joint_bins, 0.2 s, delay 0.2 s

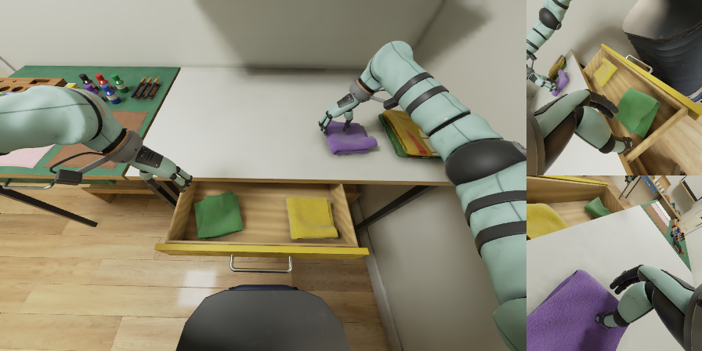R joints 82 47 -44 55 127 -107 -34, 650 -233 824, 0 -20 -98, 0 98 -20, 45, tips 12 11 105, 18 68 105, 4 68 105. L joints 99 92 -84 127 132 -66 -23, 419 222 862, 0 20 -98, 0 98 20, 46, tips 13 -10 104, 18 -68 105, 3 -68 105. Torso joints 134. Base. Head 0 41. Camera 219 1 1225, 54 0 -84, 0 -100 0

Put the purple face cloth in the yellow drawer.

126 127 128 129 124 131 126 142 128 128 128 128 128 128 128 128 128 128 128 128 128 128 128 128 145 128 128 128 128 128 128 128 128 128 128 128 128 128 128 128
